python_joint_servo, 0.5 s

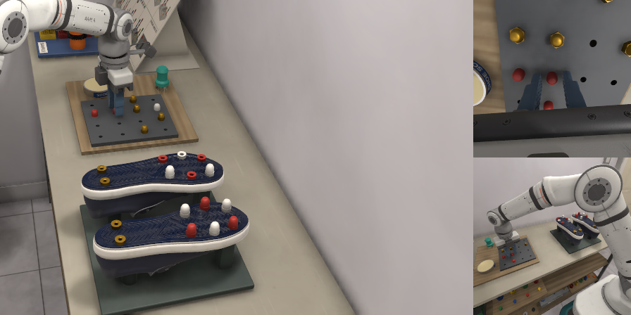R joints -46 33 84 0 63 34, 477 426 820, 0 0 -100, 21 -98 0, 28. Torso joints 294. Base. Camera 281 -868 1663, 30 74 -60, 95 -31 10
arm.servo_j([-0.798, 0.578, 1.466, -0.005, 1.098, 0.587])
arm.gripper.move(0.028)
torso.move(0.294)
base.move(0.000, 0.000, 0.000)

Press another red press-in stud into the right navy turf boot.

arm.servo_j([-0.801, 0.574, 1.475, -0.010, 1.086, 0.593])
arm.gripper.move(0.000)
